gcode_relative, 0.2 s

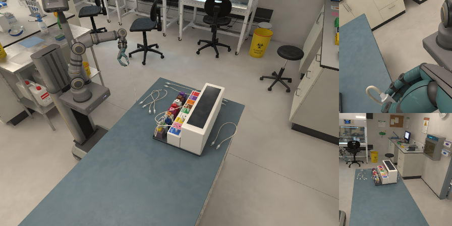R 388 219 1171, 84 -22 -50, -49 -69 -53, 8, tips 13 28 105, 20 49 105, 6 49 105. Base. Camera 1270 -728 1977, -34 60 -72, 87 49 -1

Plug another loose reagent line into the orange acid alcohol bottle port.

G91 G1 X0.0 Y0.0 Z0.0 A0.0 B0.0 C0.0 S0.0
